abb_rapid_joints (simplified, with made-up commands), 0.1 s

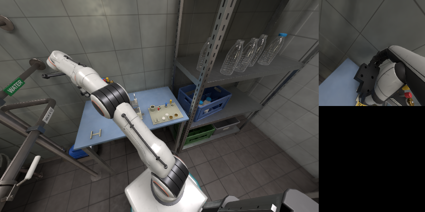R joints -11 41 51 -44 69 16, 851 91 989, -2 -9 -100, 95 -30 1, 110, tips 22 2 177, 34 133 178, 9 134 178, -15 60 80, -31 60 72. Torso joints 391. Base. Camera 5 104 1461, 54 -46 -70, -65 -76 0
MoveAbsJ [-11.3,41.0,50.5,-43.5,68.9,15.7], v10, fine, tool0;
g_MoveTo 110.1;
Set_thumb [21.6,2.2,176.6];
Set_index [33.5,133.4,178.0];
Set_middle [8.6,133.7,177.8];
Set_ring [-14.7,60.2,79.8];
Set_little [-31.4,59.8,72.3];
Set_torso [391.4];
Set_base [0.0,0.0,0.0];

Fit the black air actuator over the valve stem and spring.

MoveAbsJ [-11.7,40.4,44.3,-49.1,80.8,14.5], v400, fine, tool0;
g_MoveTo 95.5;
Set_thumb [22.3,29.4,176.5];
Set_index [32.5,118.9,179.0];
Set_middle [8.5,120.3,177.6];
Set_ring [-15.0,60.6,79.7];
Set_little [-30.8,59.7,72.1];
Set_base [0.0,0.1,0.0];
